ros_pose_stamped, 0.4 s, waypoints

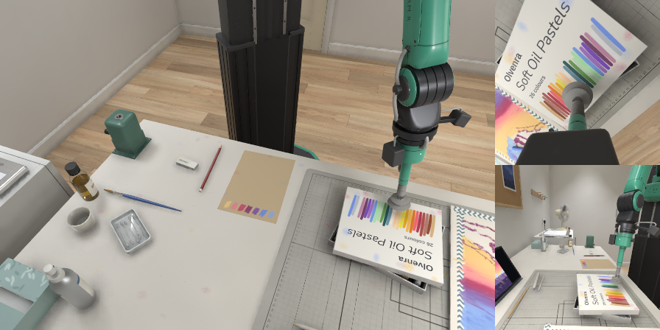R 588 0 810, 18 5 -98, -98 10 -18, 40. Camera 817 -423 1365, -63 24 -74, 40 91 -5
pose: {position: {x: 0.5883, y: -0.0003, z: 0.8099}, orientation: {x: -0.670, y: 0.736, z: -0.044, w: 0.085}}
gripper: {position: 0.0400}

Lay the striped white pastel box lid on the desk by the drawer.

pose: {position: {x: 0.5959, y: -0.0124, z: 0.7793}, orientation: {x: -0.664, y: 0.744, z: -0.068, w: 0.010}}
